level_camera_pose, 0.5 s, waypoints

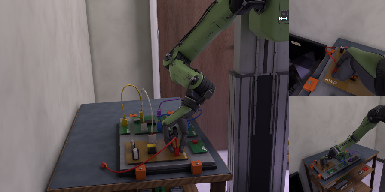R 77 435 914, 2 93 -37, -100 -1 -8, 4, tips 16 33 125, 16 60 126, 6 45 63, -10 43 55. Base. Camera 1271, -1 27 96, 100 5 0
R519609478502593463400499492004t500500500i500500500m500500500r500500500 B500500500

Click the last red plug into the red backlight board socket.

R519606479501592461400498492018t499490500i498510500m500498509r500498509
